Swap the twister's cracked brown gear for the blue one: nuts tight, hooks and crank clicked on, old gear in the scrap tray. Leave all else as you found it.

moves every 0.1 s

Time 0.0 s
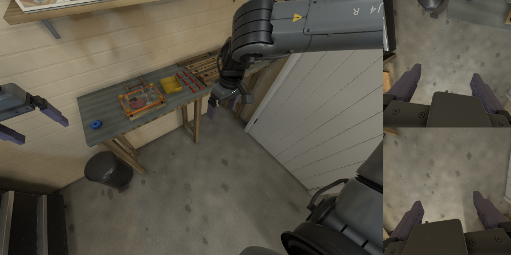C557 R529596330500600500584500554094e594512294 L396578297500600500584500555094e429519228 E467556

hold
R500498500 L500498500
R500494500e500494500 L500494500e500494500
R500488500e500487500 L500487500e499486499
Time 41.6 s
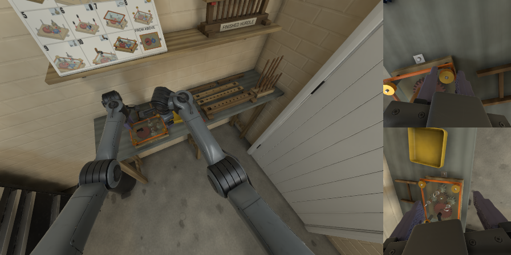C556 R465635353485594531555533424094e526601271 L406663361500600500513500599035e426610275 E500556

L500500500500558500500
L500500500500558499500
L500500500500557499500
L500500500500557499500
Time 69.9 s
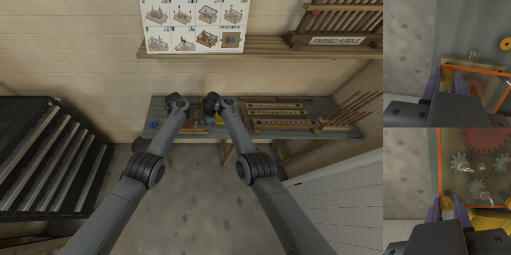C556 R524664359500600500471500596024e550603278 L479664359500600500493500600026e466598276 E500556

R500499501500442500500e503483507 L500499501499443500500
R500499501500442500500 L500499501499443500500e500490503
R500499500500442500500 L500499501500442500500
R500499500500442500500 L500499501500442500500e500499500
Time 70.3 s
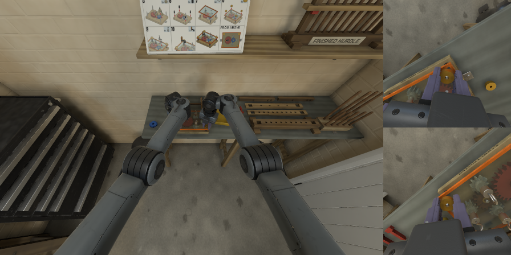C556 R524664359500600500408500538024e551596281 L479664359500600500418500558026e467593277 E500556

R500499500500442500500 L500499501500442500500e499501500
R500499500500445500511e500493502 L500499501500445500510
R500499500500462500500 L500499501500462500509
R500499500500480500500 L500499501500480500500e500500500
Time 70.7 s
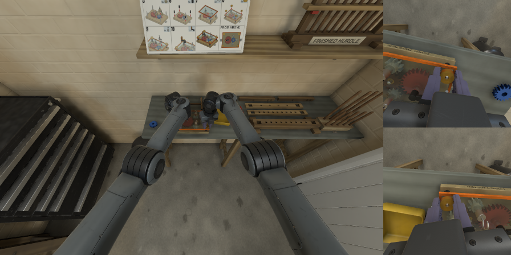C556 R524664359500600500404500472024e551592282 L479664359500600500400500494026e467592278 E500556

R501499500500492500500 L500499501500492500500
hold
hold
L501501499
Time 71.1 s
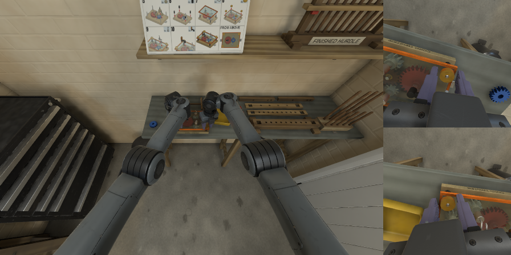C556 R524664359500600500405500468035e551591282 L479663360500600500401500490035e467593278 E500556

hold
R499500500500500500500
hold
hold
hold
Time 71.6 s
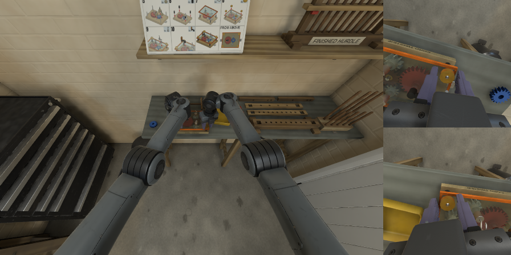C556 R524664359500600500405500468035e551591282 L479664359500600500401500490035e467593278 E500556

R500500500500525500500 L500500500500524500500
R500500500500549500500e501512497 L500500500500549500500e498512497
R500501500500557500500 L499500500500558500500
R500501500500558500500 L499500500500558500500
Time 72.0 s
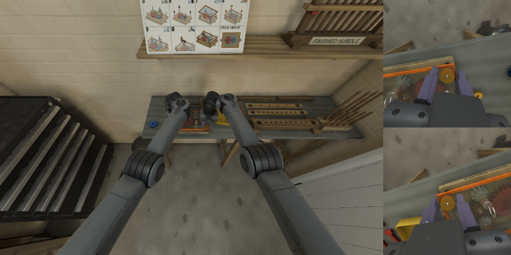C556 R524664359500600500403500525035e551595281 L479664359500600500412500547035e466597277 E500556

R500500500500558500500 L500500501500558500500e493521494
R500500500500558500500 L501500500500558500500
R500500499500558500500e495525489 L500501499500558499500
R500500500500558500500 L499500500500557499500
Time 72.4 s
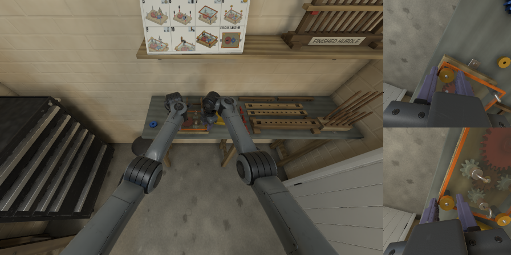C556 R524664359500600500459500591035e550604277 L479664359500600500481500598035e462606274 E500556

R499500500500558500500 L499500500500557500500
R500500500500557500500 L500500500500558500500
R500500500500557500500 L501500500500558499500
R500500500500557499500 L500501500500557499500
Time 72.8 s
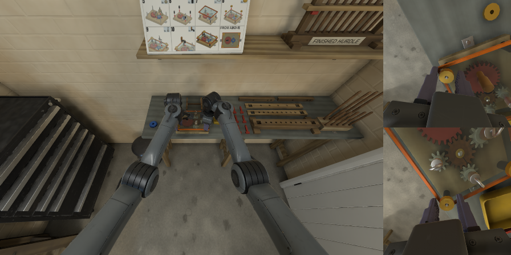C556 R524664359499600500544500590035e547612273 L479664359500600500564500577035e459612272 E500556

R500500500500557499500 L500500500500557499500
R500500500500558500500 L500500500500557500500
R500500500500558500500 L500500500500557500500
R500500501500557500500 L500500501500558499500
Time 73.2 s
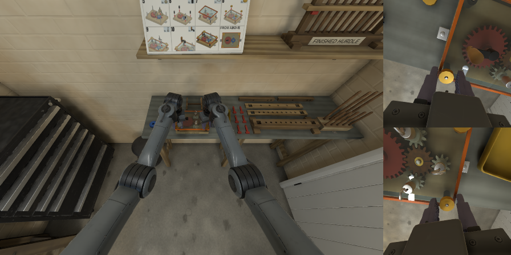C556 R524664359500600500598500522035e545615271 L479664359500600500600500500035e456613272 E500556

R500500501500557500500 L499499501500558499500
R499500500500558500500 L500500500500557500500
R500500500500558499500 L500500500500557500500
R500500500500557499500 L500500500500557499500
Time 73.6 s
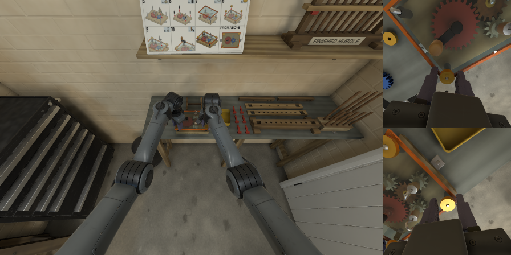C556 R524664359500600500579500439035e543613272 L479664359500600500564500423035e454610274 E500556

R500499501500557500500 L500500500500558499500
R500500500500558500500 L500500500500558500500
R500500500500558500500 L500499500500557500500
R500500500500557500500 L500499500500557500500
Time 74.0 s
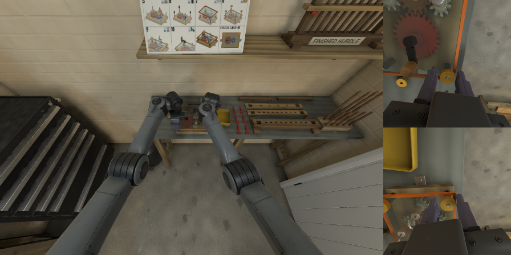C556 R524664359499600500503500400035e539607274 L479664359500600500481500402035e451601279 E500556

R500500500500557500500 L500500500500558500500
R500500500500558499500 L500500500500558500500
R500500500500557499500 L500500500500557500500
R500499500500557500500 L500500500500557500500e500496501
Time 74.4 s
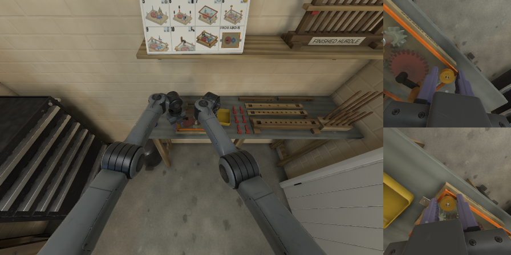C556 R524664359500600500425500434035e535598276 L479664359500600500412500453035e451593282 E500556

R500499500500558500500 L500500500500558499500e500500500
R500500500500555500480 L500500500500555499480e499504499
R500500500500538500500 L500499501500538500500
R500500500500519500500 L500500500500520500500
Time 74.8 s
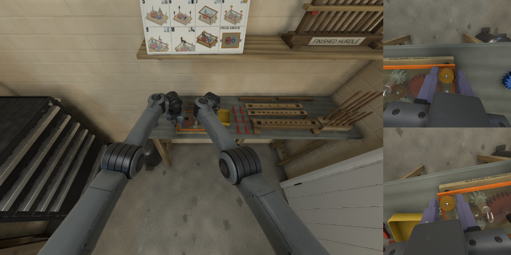C556 R524664359500600500400500504035e534593278 L479664359500600500403500526035e451593282 E500556

R500500500500508500500 L500500500500508500500
hold
hold
hold
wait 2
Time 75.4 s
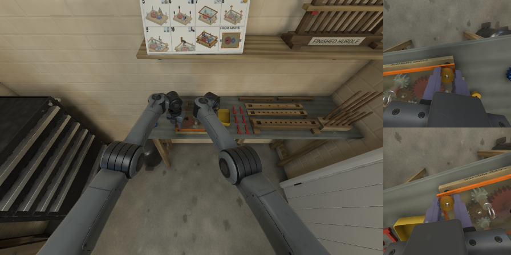C556 R524664359500600500401500511026e534592278 L479664359500600500406500533024e451593282 E500556

R500500500500475500500 L500501500500475500500
R500501500500451500500e501512497 L500501500500451501500e500515496
R501501500500443500500 L500502500500443501500
R501501500500442500500 L500502500500442500500
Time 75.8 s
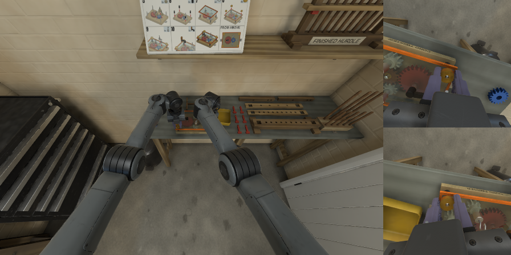C556 R524664359500600500411500455026e534596277 L479663359500600500403500476024e451597280 E500556

R501501500500441500500 L500502500500441500500
R501501500500442500500e507521494 L500502500500441500500
R501501500500442500500 L501501500500441500500
R501501501500442500500 L501501500500441500500
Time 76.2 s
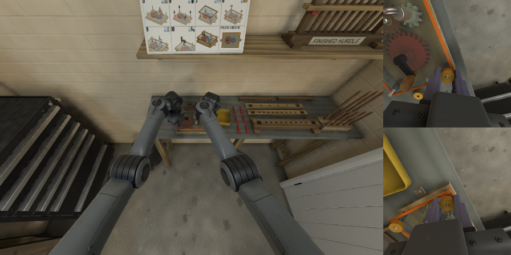C556 R524664359500600500479500402026e537604275 L479664359500600500457500410024e453606276 E500556

R501501501501442500500 L501501500500441500500
R501501501501442500500 L501501501500441500500
R501501501501442499500 L501501501500442500500
R501501501501442500500 L501501501500442500500
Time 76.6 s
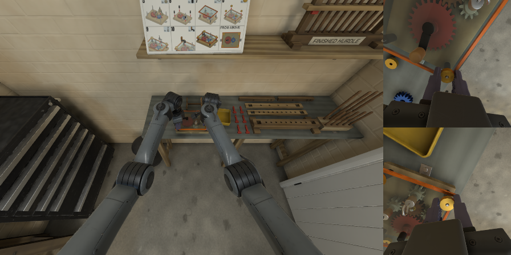C556 R524664359500600500562500422026e541612272 L479663359500600500543500409024e455613273 E500556

R501501501500442500500 L501501501500441500500
R501501501500442500500 L501501501500441500500
R501501501501442500500 L501501502500441500500
R501501502501442500500 L501501502500441500500
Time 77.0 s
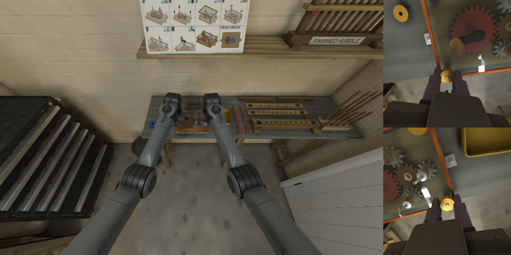C556 R524664359500600500600500499026e544615271 L479663359500600499597500476024e457614272 E500556

R500501502500442500500 L501501502500441500500
R500501502500442500500 L500501502500441500500e510488504
R500501502501442500500 L500501502501442500500
R500501501501442500500 L500501502501442501500
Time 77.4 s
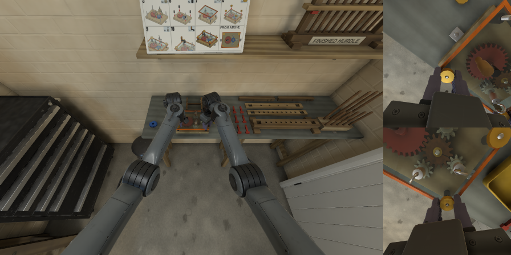C556 R524664359500600500565500576026e546614272 L479663359501600499580500559024e461609273 E500556

R500501501500442500500 L500501502500441501500
R500501501500442500500 L500501502500441501500
R500501501500442500500 L499501501500441501500
R500501501500442500500 L499501501501441501500
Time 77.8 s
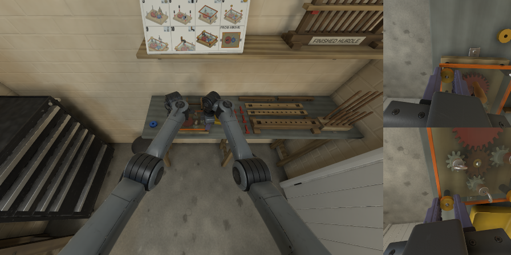C556 R524664359500600500482500598026e548608276 L479663359501600499505501600024e465600276 E500556

R500501501500442500500 L499501501500441501500
R500501501500442500500 L499501501500442501500
R500500500500442500500 L499501500500442501500e501495501
R500500500500442500500 L499501500500442501500
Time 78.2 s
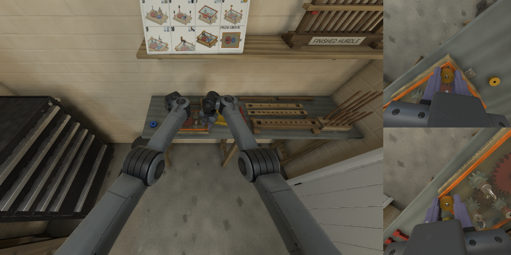C556 R524664359500600500412500548026e551598280 L479663359500600500426501567024e467594277 E500556

R500500500500442500500 L500501500500442501500e500500500
R500500500500445500510 L500501500500445501511
R500500500500461500509 L500501500500461500500
R500501500500480500500 L500501500500480500500
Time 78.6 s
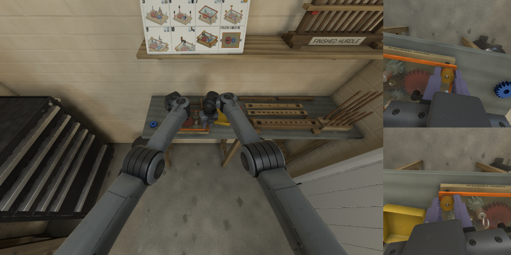C556 R524664359500600500403500475026e551592282 L479663359501600500400501497029e467592278 E500556

R501501500500492500500 L500501500500492501500
hold
L501499500500500500500
hold
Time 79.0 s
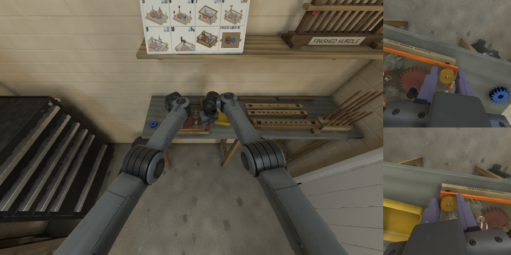C556 R524664359500600500405500468035e551592282 L479664359500600500401500490035e467592278 E500556

L500500500
hold
hold
R499500500500525500500 L500500500500525500500e499508498
R499500500500549500500 L500500500500549500500
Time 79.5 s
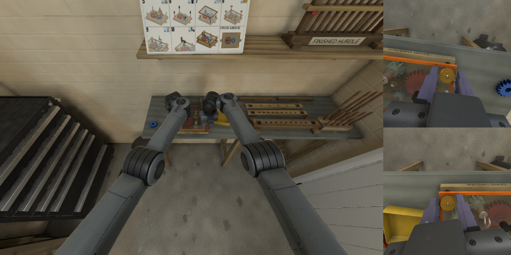C556 R524664359500600500400500493035e551592282 L479664359500600500401500516035e467593277 E500556

R500500500500557500500e500515496 L500501499500557500500
R500500500500558500500 L500500500500558500500
R500500500500558500500 L499500500500558499500
R500500500500558500500 L499500500500558499500e491522494
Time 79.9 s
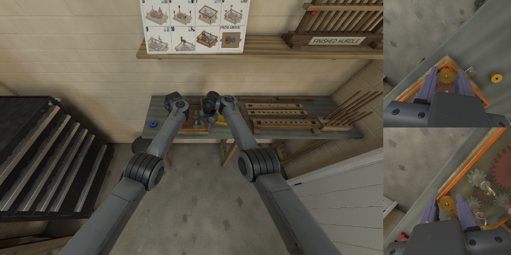C556 R524664359500600500431500572035e551599280 L479663359500600500449500586035e465600276 E500556

R500500500500558500500 L500501500500558500500
R500501499500558500500 L500501500500558500500
R500500500500558500500 L500500500500558499500
R500500500500558500500 L500500500500557499500
